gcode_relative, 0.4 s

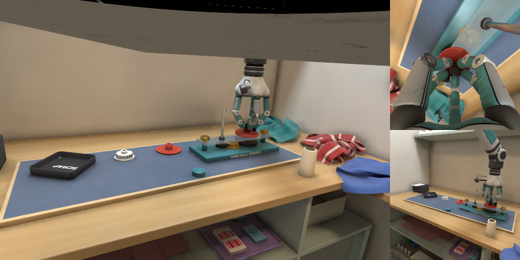R 723 -53 102, 0 0 -100, 100 10 0, 25, tips 0 -21 146, 19 -6 146, 12 16 145, -12 16 146, -20 -7 145. Camera -28 181 289, 96 -8 -27, -7 -100 5

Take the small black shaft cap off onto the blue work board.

G91 G1 X0.2 Y-0.3 Z-0.5 A-0.1 B0.1 C0.8 S1.1
M100 (thumb) 0.0 1.5 0.1
M100 (index) -7.1 2.4 0.5
M100 (middle) -4.5 -5.4 0.5
M100 (ring) 1.3 -2.6 0.7
M100 (little) 7.0 3.1 0.6
